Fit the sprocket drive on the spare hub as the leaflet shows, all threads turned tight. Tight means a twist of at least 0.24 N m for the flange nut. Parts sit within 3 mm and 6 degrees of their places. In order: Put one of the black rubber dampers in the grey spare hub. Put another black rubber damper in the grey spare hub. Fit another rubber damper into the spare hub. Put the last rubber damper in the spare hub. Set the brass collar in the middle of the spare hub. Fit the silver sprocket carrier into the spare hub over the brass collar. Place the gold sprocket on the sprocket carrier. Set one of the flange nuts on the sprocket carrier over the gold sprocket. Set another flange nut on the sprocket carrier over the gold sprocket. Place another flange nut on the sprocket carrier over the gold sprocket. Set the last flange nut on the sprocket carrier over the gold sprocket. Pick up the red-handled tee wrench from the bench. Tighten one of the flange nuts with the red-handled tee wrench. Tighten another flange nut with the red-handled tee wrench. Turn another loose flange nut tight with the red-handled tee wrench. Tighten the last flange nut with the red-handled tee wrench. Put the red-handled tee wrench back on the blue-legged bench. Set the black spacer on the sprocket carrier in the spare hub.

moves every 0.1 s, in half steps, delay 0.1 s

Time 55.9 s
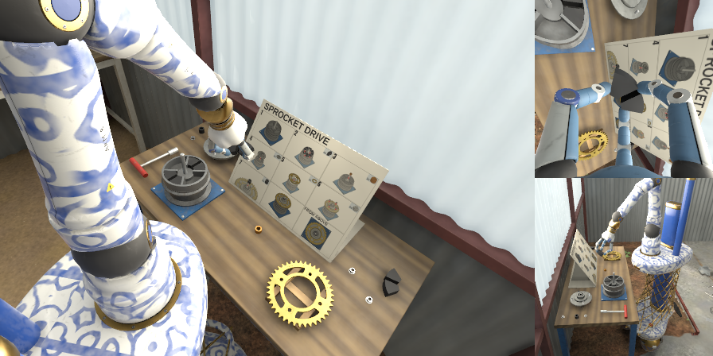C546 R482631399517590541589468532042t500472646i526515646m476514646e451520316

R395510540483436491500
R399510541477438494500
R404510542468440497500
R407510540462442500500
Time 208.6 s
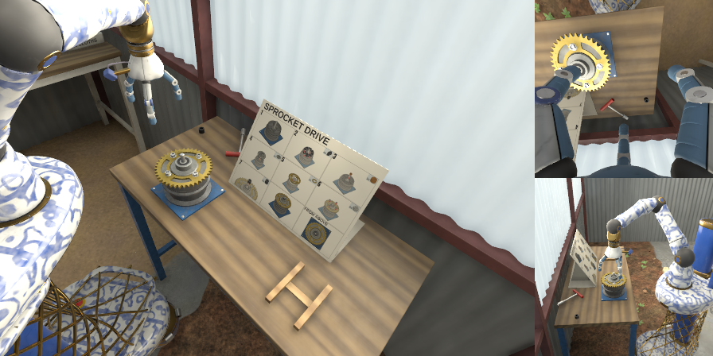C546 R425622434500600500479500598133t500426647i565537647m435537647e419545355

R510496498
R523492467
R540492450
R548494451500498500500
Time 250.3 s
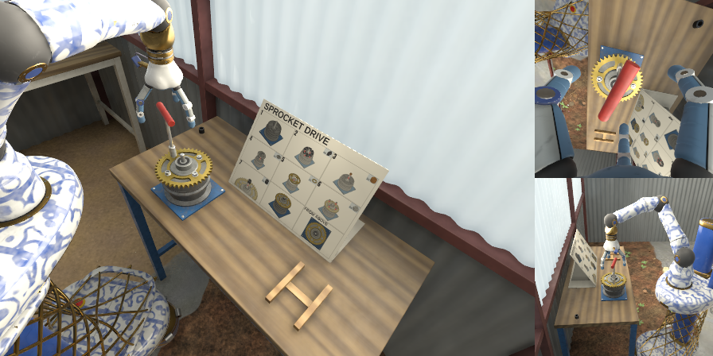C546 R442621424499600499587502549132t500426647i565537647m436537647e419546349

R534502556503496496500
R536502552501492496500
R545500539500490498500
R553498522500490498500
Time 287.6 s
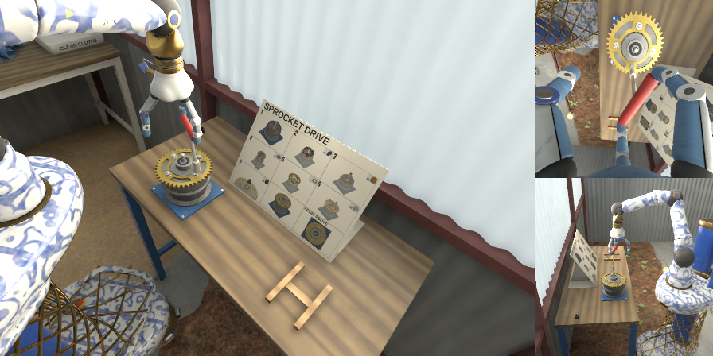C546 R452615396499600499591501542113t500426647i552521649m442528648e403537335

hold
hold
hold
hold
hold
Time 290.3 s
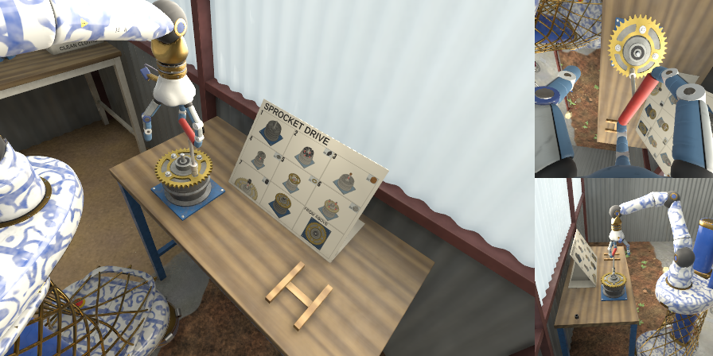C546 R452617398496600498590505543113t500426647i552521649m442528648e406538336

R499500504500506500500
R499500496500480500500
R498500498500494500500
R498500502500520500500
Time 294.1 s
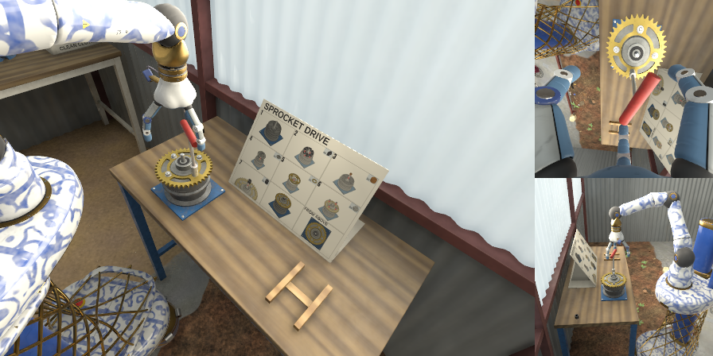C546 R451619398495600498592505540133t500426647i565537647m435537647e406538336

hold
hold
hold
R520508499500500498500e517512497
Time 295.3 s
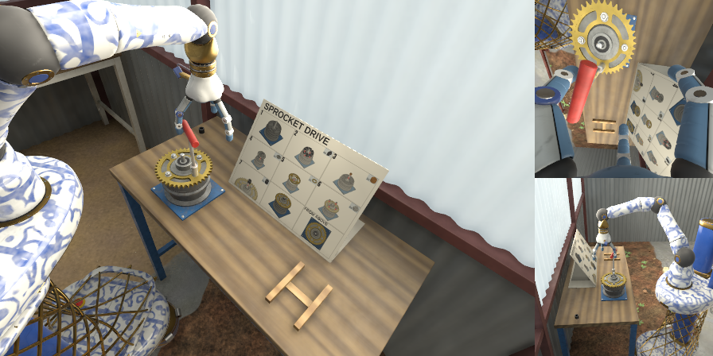C546 R469622414500600500590501543133t500426647i565537647m435537647e422549349

R554500518500488498500
R553500496502488498500
R548500477500490498500
R532500460500490498500
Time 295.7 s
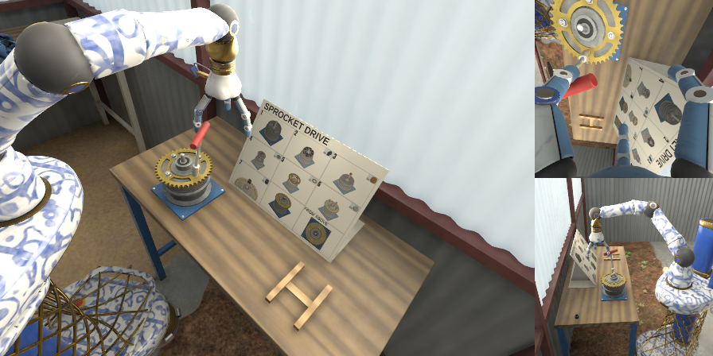C546 R480622414500600500587500550133t500425646i565537647m435537647e427555352

R516500452500490498500
R494500448500490498500
R475500452500488500500
R455498465500488500500
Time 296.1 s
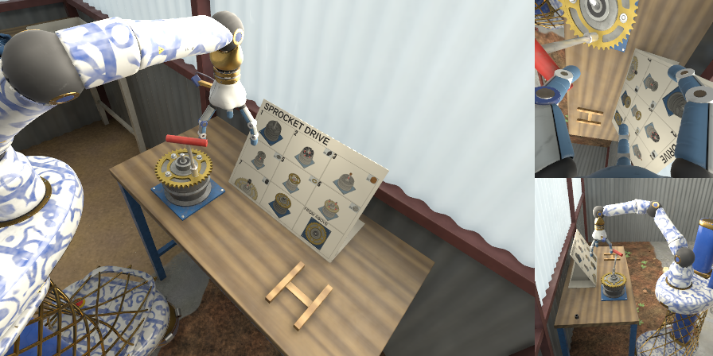C546 R480622404501600501582499557133t500426647i565537647m435537647e424553344

R443498479500490500500
R439498501500490502500
R440500521500490502500
R449500541500488502500
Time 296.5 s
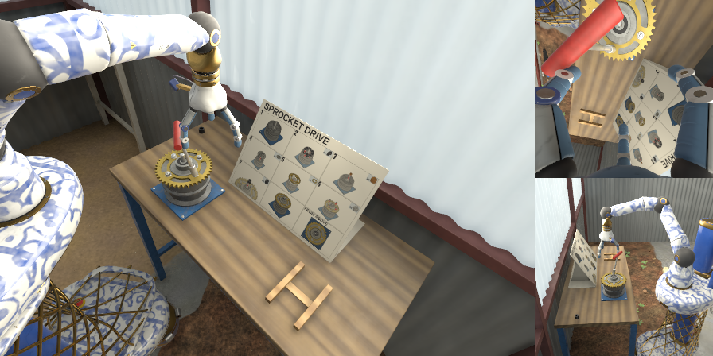C546 R467622403501600500578499563132t500427647i565537647m435537647e418547339

R461500555500488500500
R484500562500490502500
R504500563500490502500
R524500556500490500500
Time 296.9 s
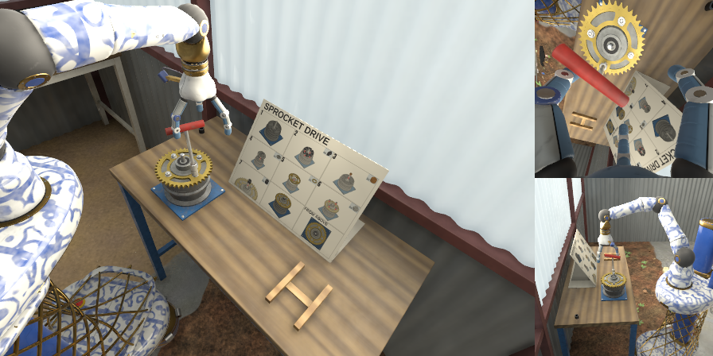C546 R463622415500600500572500569132t500426647i565537647m435537647e421548347

R538500542500490500500
R549500522500490500500
R554502504502490498500
R547500481502490498500
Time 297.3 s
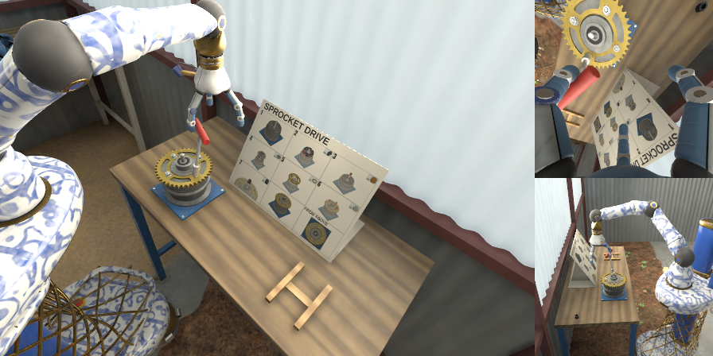C546 R473622421500600500567500575133t500425646i565537647m435537647e427554354

R536500465500490498500
R520500450500488498500
R500500445500488500500
R478498448500490500500
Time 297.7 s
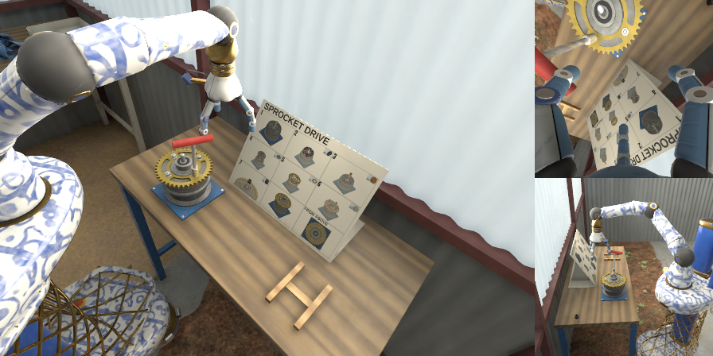C546 R477622412500600501560499580133t500426647i565537647m435537647e427555348

R460498457500490500500
R445500473498490500500
R439500491498490500500
R437500515500488502500
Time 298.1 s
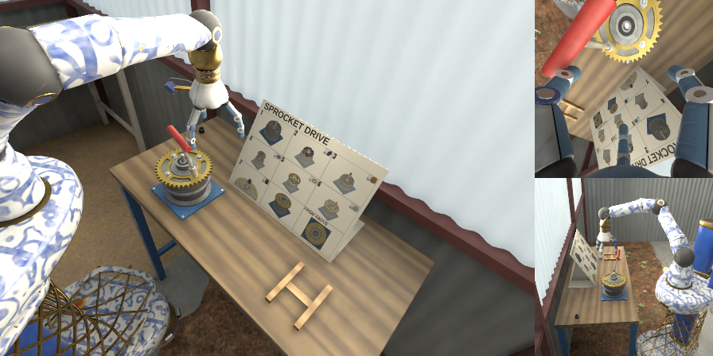C546 R467622406501600500554499584132t500427647i565537647m435537647e420550339

R443498532500488502500
R458498548500490502500
R475500559500490502500
R496500562500490500500
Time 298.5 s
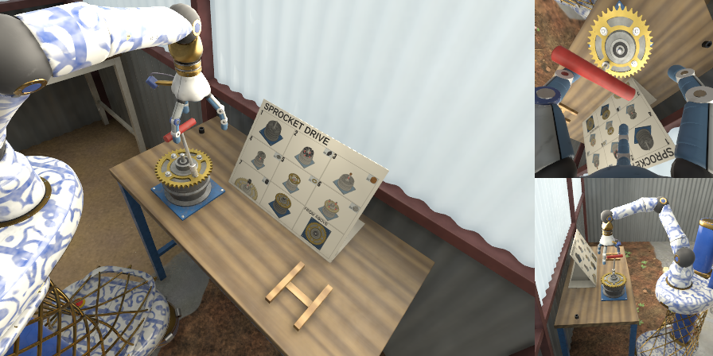C546 R458622415500600500547500588132t500427647i565537647m435537647e420548344

R515500557500490500500
R531500545502490500500
R546502529502490500500
R551500508500490500500
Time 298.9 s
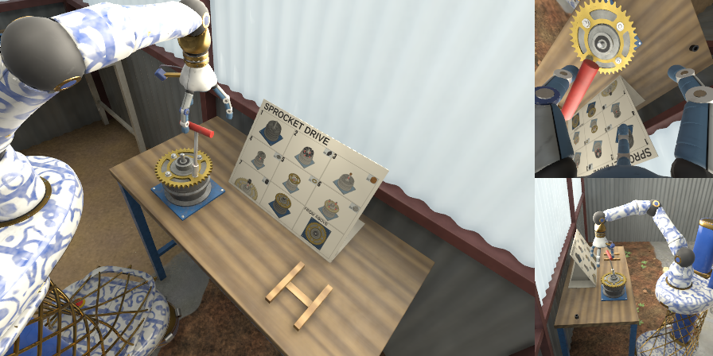C546 R464622424500600500540500592134t500425646i565537647m435537647e426553352

R550500488500488498500
R539500468500488498500
R526500451500490498500
R507500444500490498500
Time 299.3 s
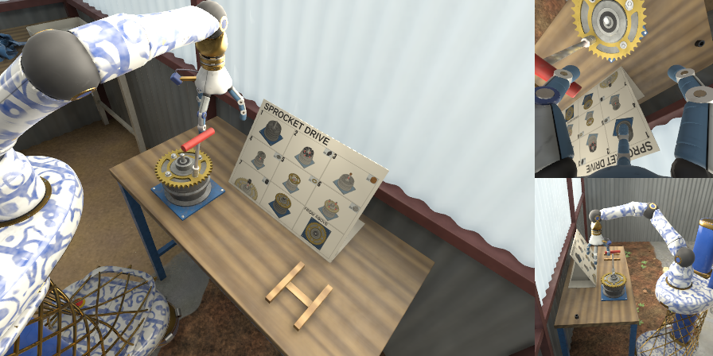C546 R472623419500600500533500594133t500426646i565537647m435537647e428556350

R486498443500490500500
R465498452500488500500
R449500466500488500500
R438500484500490500500
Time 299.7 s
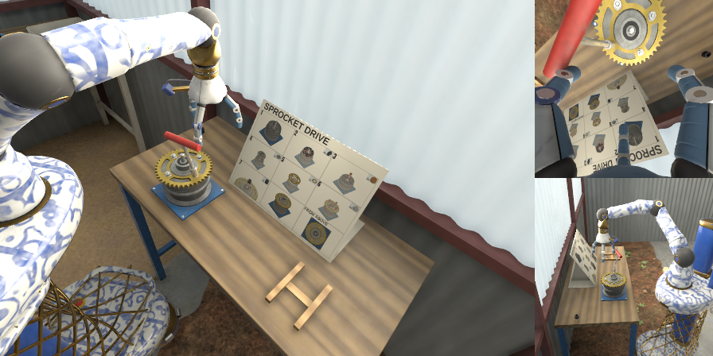C546 R466622409501600501525499597132t500427647i565537647m435537647e422552340

R433500502500490502500e481486481
R440500523500490502500
R451500541500490502500
R469498556500490502500
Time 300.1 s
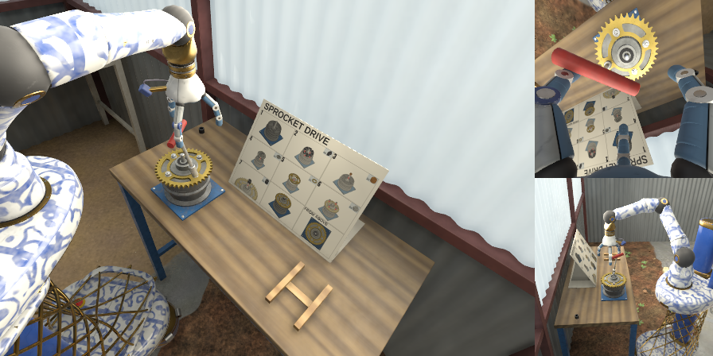C546 R453623413501600501518499598132t500427647i565537647m435537647e419549339

R487500561500488502500
R510500556500490500500
R523500548500490500500
R518500527
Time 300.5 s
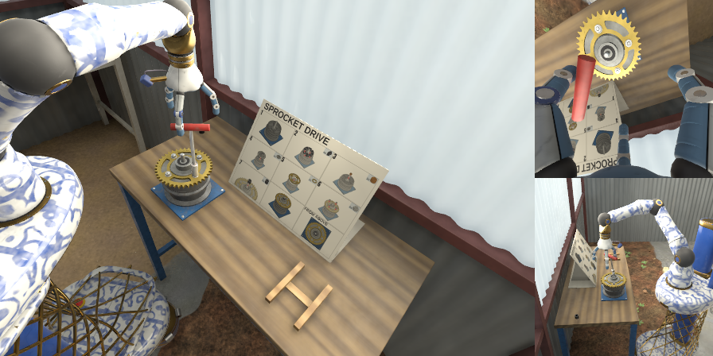C546 R454623424500600500510500600134t500425646i565537647m435537647e424552349

R506500511
R500500500
hold
R504500501
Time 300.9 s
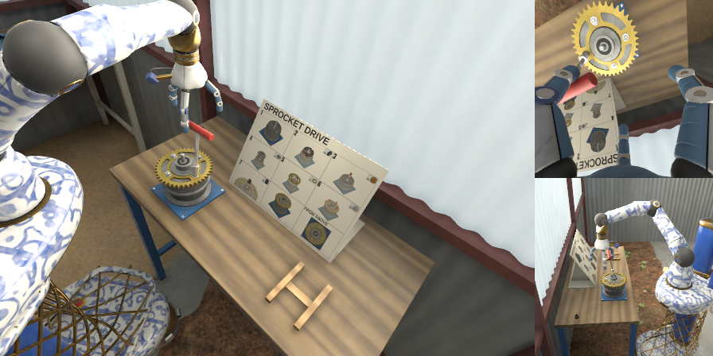C546 R455623426500600500509500600133t500426646i565537647m435537647e425552350

R524500504500496500500
R542500502500490500500
R550500490500488500500
R545500472500490498500
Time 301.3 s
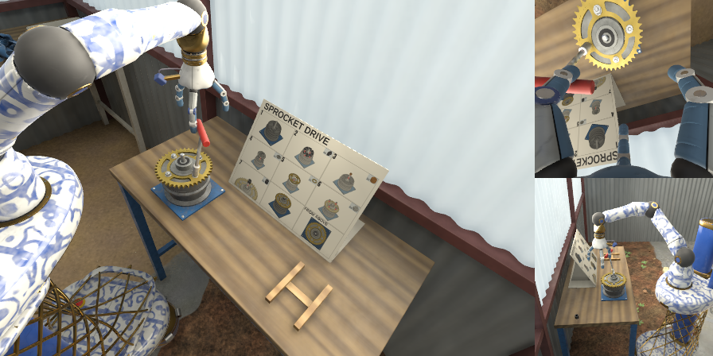C546 R462623425499600500503500600133t500426646i565537647m435537647e427555351

R529500454500490498500
R512500445500488500500
R491500442500488500500
R472498447500490500500
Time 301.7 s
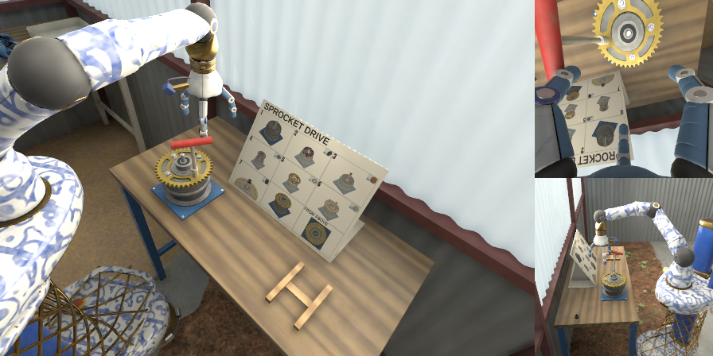C546 R465623415500600501495499600132t500427647i565537647m435537647e426555343

R452498458500490500500
R441498475500490500500
R436500494500490500500e479488477
R437500515500490502500
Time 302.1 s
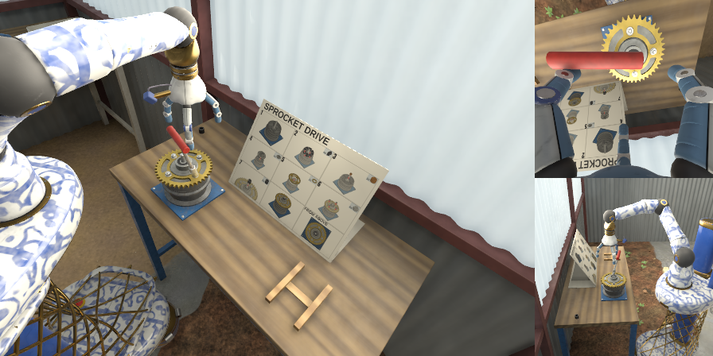C546 R454623409501600501488499599132t500427647i565537647m435537647e420551334

R446500534500488502500
R460500547500490502500
R477500545500492502500
R493498531500494500500
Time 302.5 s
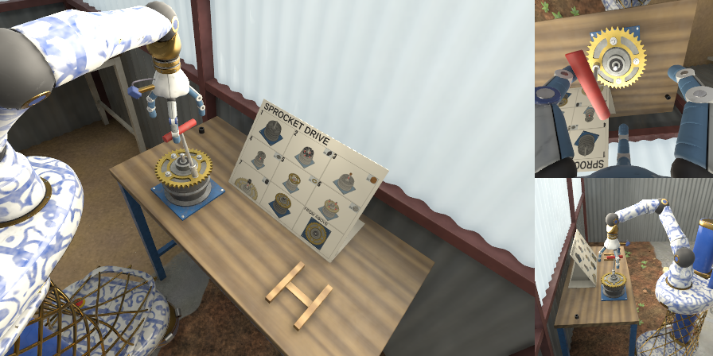C546 R445623417500600501481499598133t500426646i565537647m435537647e420550339

R509496497
R522494465
R538492449
R548494449
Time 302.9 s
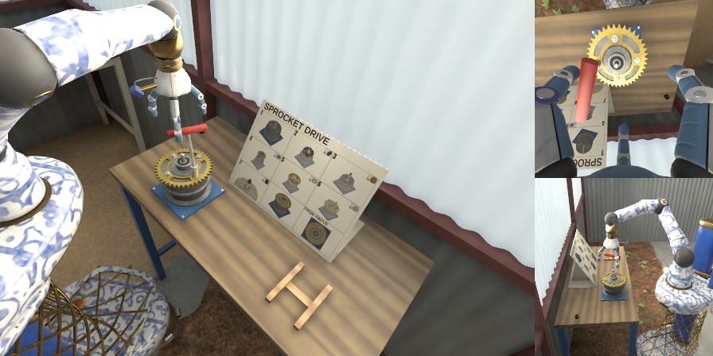C546 R449622412500600501479499598133t500426646i565537647m435537647e420551336

R540496462
R522496473
R508498487
R503500496
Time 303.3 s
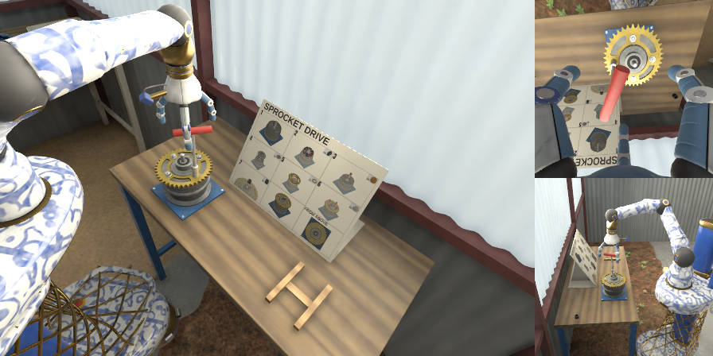C546 R455621406500600501479499598133t500426646i565537647m435537647e419552333

hold
hold
hold
R509496495491488503500
R518494487483478503500
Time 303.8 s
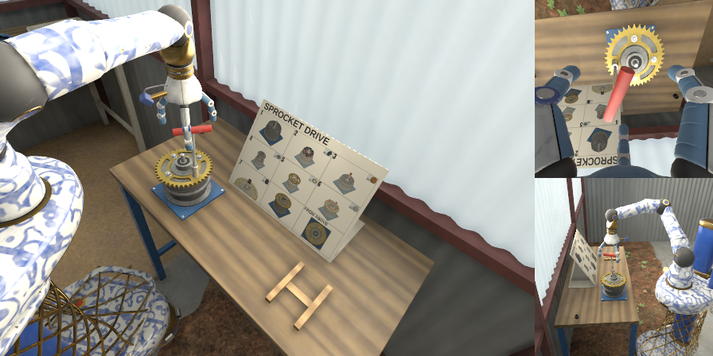C546 R455621406500600500479500598133t500426646i565537647m435537647e420552334

R526494478479476505500
R527494472481478505500
R521498471487486504500
R514500474496494501500
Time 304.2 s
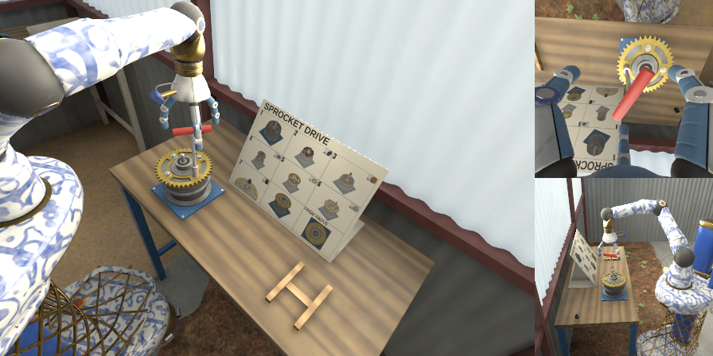C546 R461620401497599487462511592133t500426646i565537647m435537647e423554338

R507500483
hold
hold
hold
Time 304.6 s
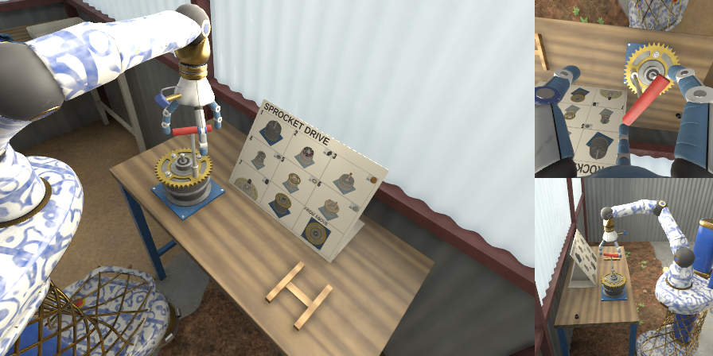C546 R462620398497599486461512591133t500426646i565537647m435537647e423554336

Ri491495500m508496500
Ri478488503m521489503
Ri473485503m527485503
Ri474485500m527485500
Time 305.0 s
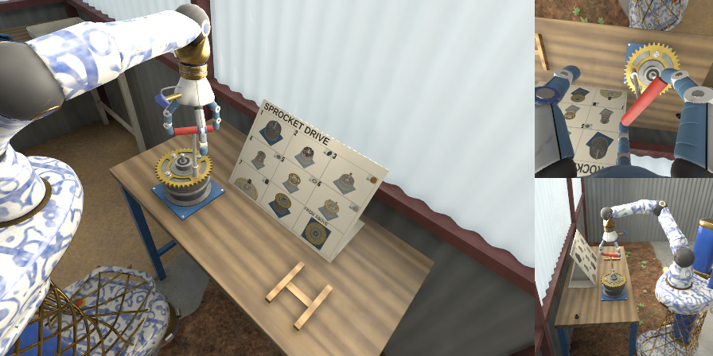C546 R462620398497599486461512591117t500426646i555529648m444529648e422554337

Ri472488499m528488499
Ri472493499m528493499
Ri472496499m527496499
hold
hold
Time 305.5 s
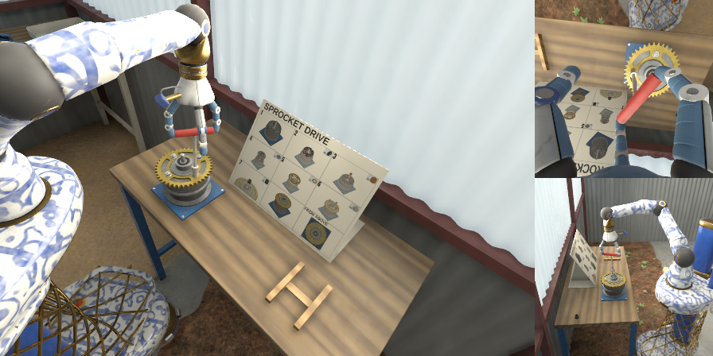C546 R462620398497599486461512591113t500426647i555524649m445524648e422554336

hold
R493500493505506495500
R488500484507516491500e479492462
R481500479510542489500
R476502482509568491500
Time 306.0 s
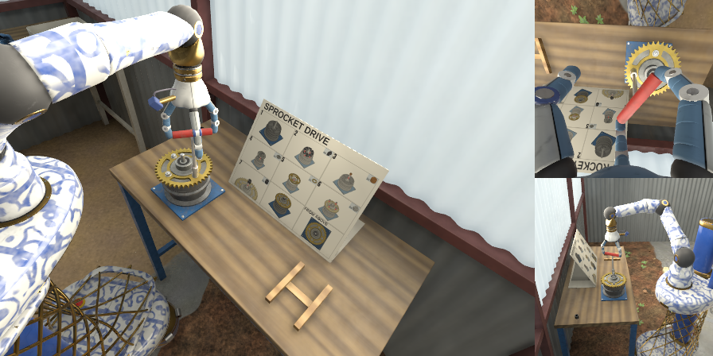C546 R460620395500600491476509597113t500426647i555524649m445524648e419552331

R477502492505586495500
R482500501502594498500
R485500508500596500500
R484500510500598500500
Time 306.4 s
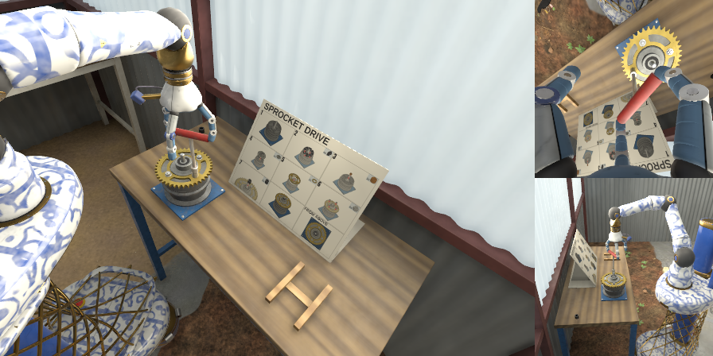C546 R455620395498600494541506591113t500426647i555524649m445524648e411544332

R488500512500596500500
R492500515500596502500
R493500517500598502500
R495500517500596500500
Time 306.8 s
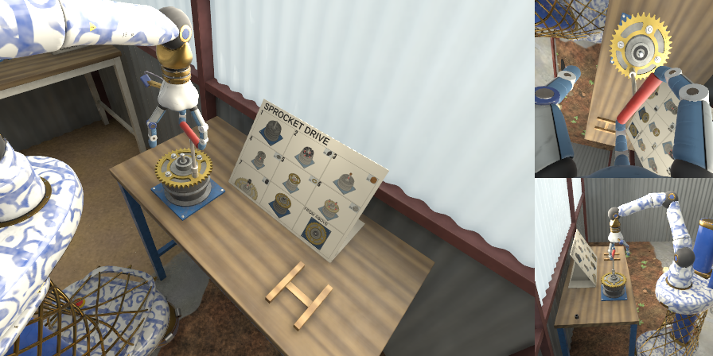C546 R453620398495600496590507542113t500426647i555524649m445524648e407538339

R497500520500596500500
R501500518500596502500
R507500519502598502500
R509498518502592500500
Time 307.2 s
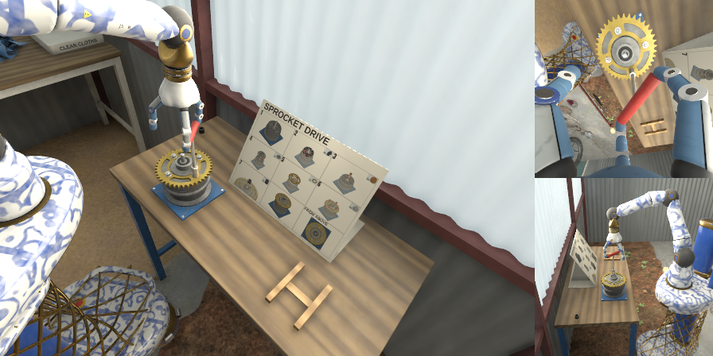C546 R453620402493600500596507472113t500426647i553520649m444527648e403534346

R506500511502568500500
R505500507502542498500
R504500503502520498500
hold
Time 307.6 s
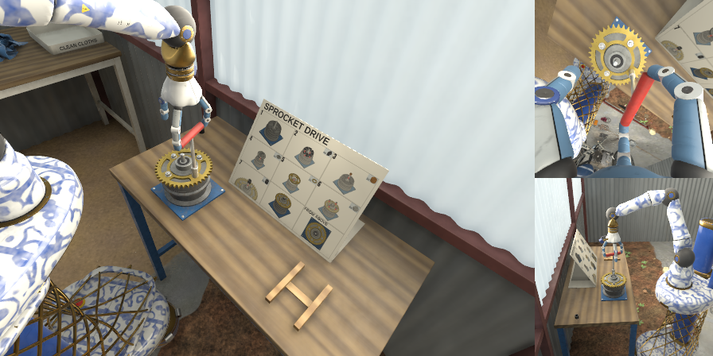C546 R454620403494600502581506442113t500426647i551514649m443533647e402532348

hold
R499498496500472500500
R495498493500446500500
R497500493502458500500
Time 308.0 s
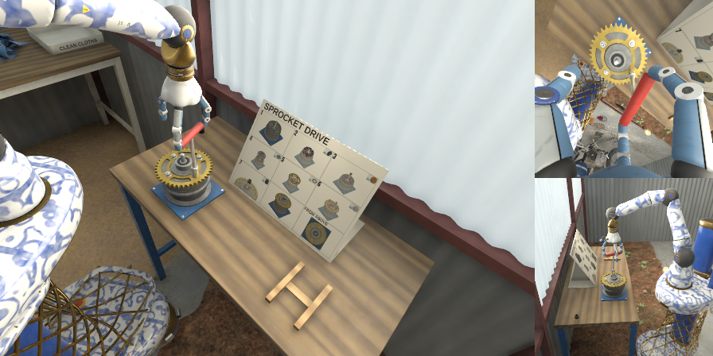C546 R453620403493600501591507459113t500426647i551519649m442530648e403533347

hold
hold
hold
R500500500500500498500
R500496500
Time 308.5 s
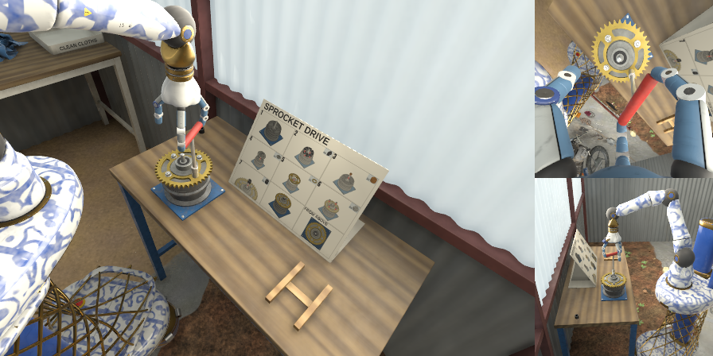C546 R453620402493600501593507465113t500426647i552520649m442528648e403534346

R498482500i485500500m518495501
R497466504502498498500
R485458516505490491500
R473462528511480479500i484499500
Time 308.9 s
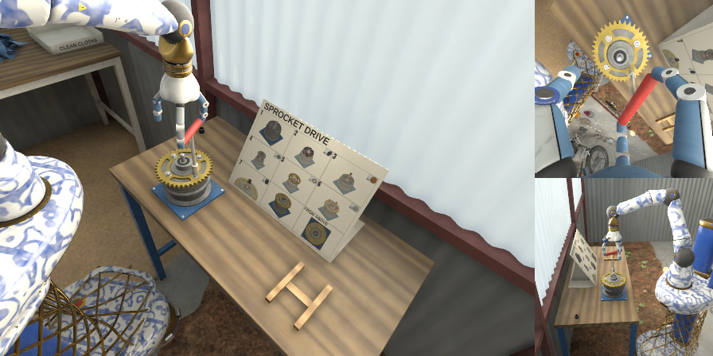C546 R453616403495600502594506466114t500426647i552521649m442528648e399531346

R462486537517472470500
R457512542520470465500
R457524544520470463500e421474498
R459528542518470462500e435484490
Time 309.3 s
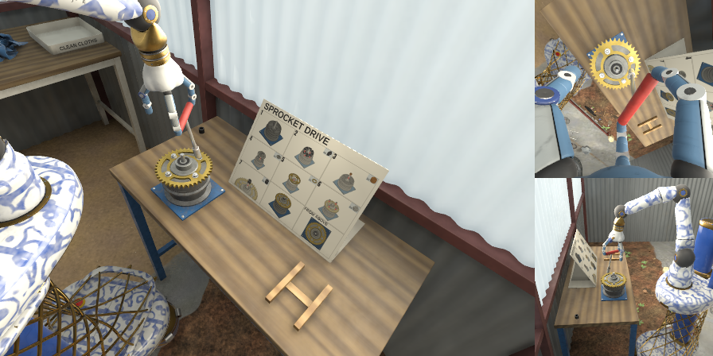C546 R445615411515598515598487485114t500426647i552520649m442528648e382524346

R459528540518470460500e447490488
R457528544518468462500
R446534559511462469500
R441540566501458478500
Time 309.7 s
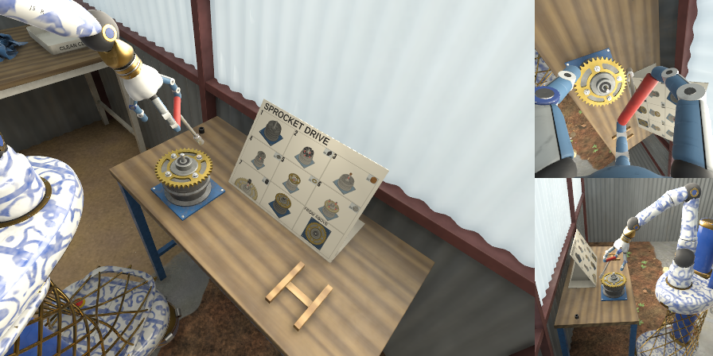C546 R437621421536588532592461505114t500426647i552520649m442528648e372522348

R453532554496466485500
R471518532495478493500
R481512521496484497500
R483512522496486497500
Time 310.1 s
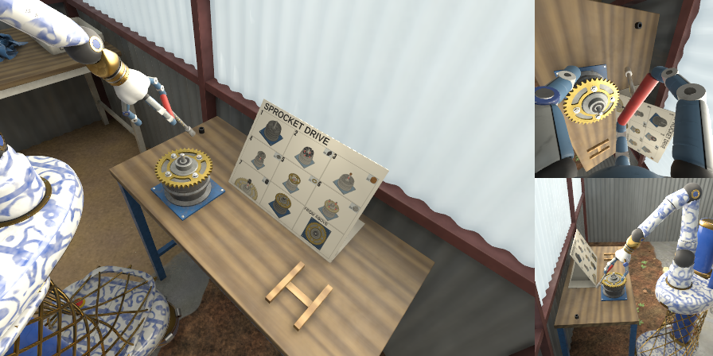C546 R428627431536586537585454525113t500426647i552520649m442528648e370521357

R482512524495486495500
R482512524495486495500
R483512522495486495500
R483510522495486495500
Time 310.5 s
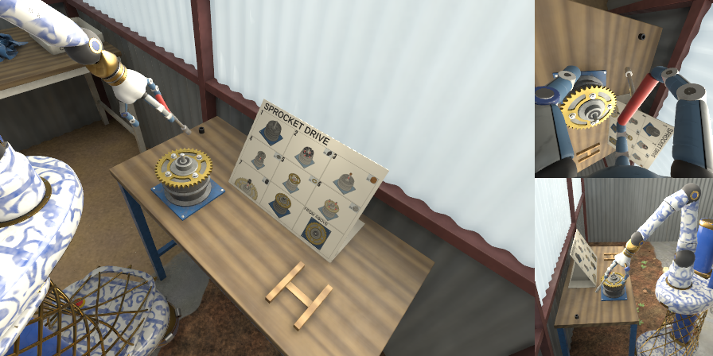C546 R424630436534586538580452536113t500426647i552520649m442528648e367520365

R478518525492486499500
R475532531486482502500
R472542534477480503500e592520520
R472546536475480502500e594528531
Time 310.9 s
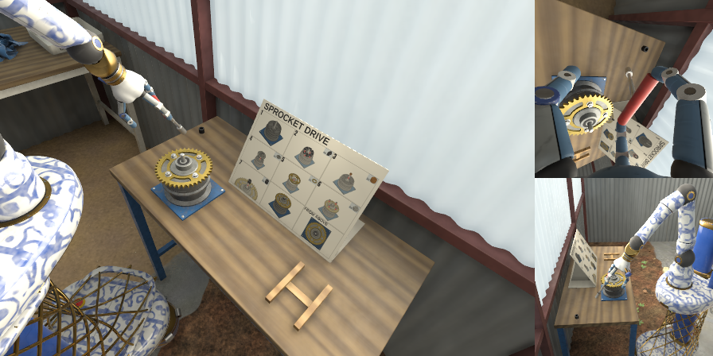C546 R420635441530589534575456549113t500426647i552520649m442528648e380523367

R480556525479486503500
R490566513485494506500
R497560504491498507500
R500544500e548528519
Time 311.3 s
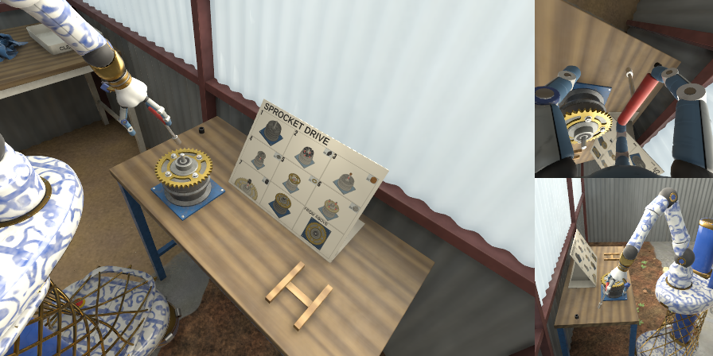C546 R416648446525594524572466561113t500426647i552520649m442527648e396530376

R498522498e527516506
Re510506500
hold
hold
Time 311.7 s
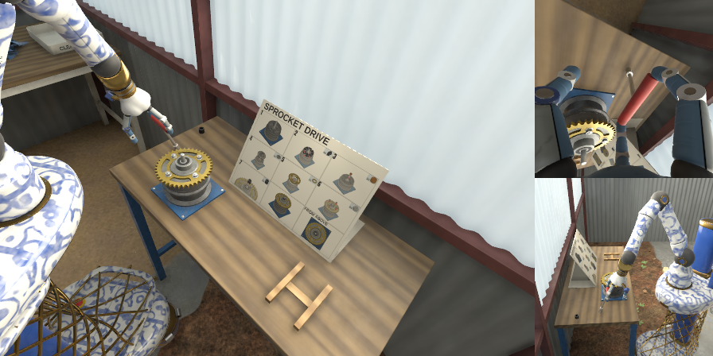C546 R416652445524594523572467561113t500426647i552520649m442527648e400532377

hold
hold
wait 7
R488506488498500500500
R471514475496500501500e501500496
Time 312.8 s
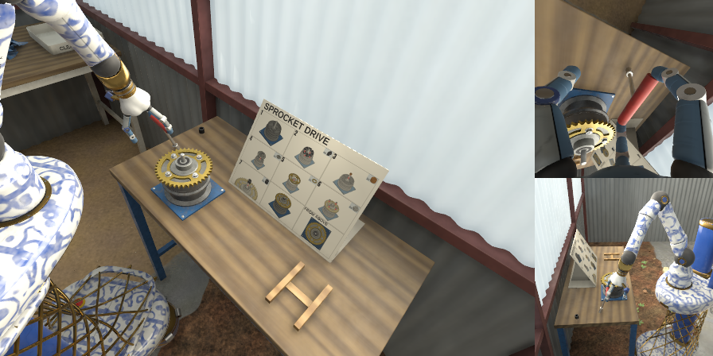C546 R415653444524594523572467561113t500426647i552520649m442528648e399532377

R457526461493500507500e513506494
R451538452488500514500
R449550452483500520500
R450560456478500523500
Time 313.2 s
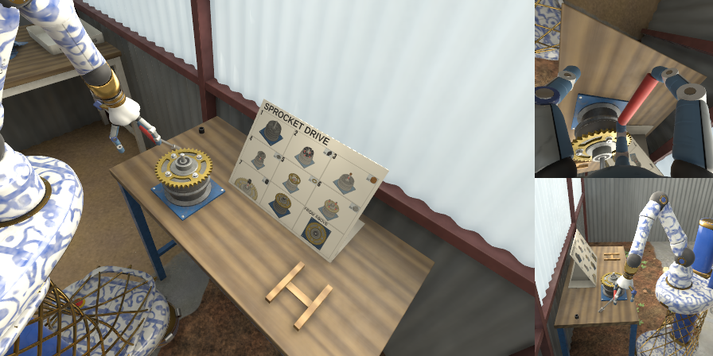C546 R405660435516598515574478564113t500426647i552521649m442528648e404535377

R459566461478500523500
R470566469483500520500
R479558479488500512500e549554526
R486548488493500507500e544550519
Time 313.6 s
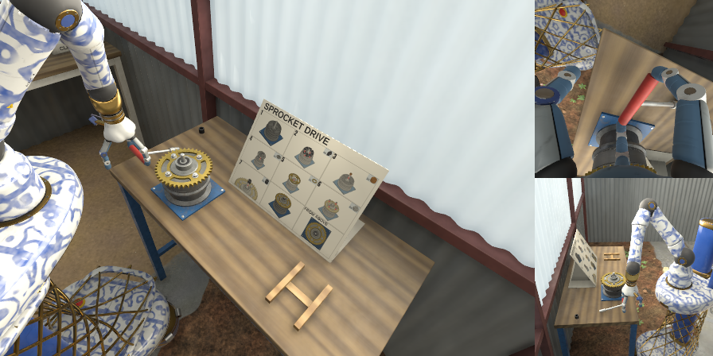C546 R398674428502600502576497565113t500426647i552521649m442528648e416546382

R491540493495500503500e534542515
R495536493498500502500e531540511
R495532495e532542505
R497528495e531540499
